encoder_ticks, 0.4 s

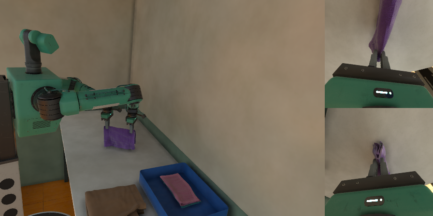R joints 96 9 -122 74 -76 57 109, 665 -6 156, 6 5 -100, -74 -66 -8, 9. L joints 73 36 -90 107 69 -87 23, 541 135 157, 6 5 -100, -75 -65 -8, 11. Torso joints 744. Base. Camera -173 -1333 889, 61 73 -32, 79 -61 11
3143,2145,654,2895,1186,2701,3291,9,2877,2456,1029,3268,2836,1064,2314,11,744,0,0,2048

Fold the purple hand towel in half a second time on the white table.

3160,2192,606,3000,1135,2613,3357,6,2856,2418,997,3306,2764,1046,2400,7,743,0,0,2048
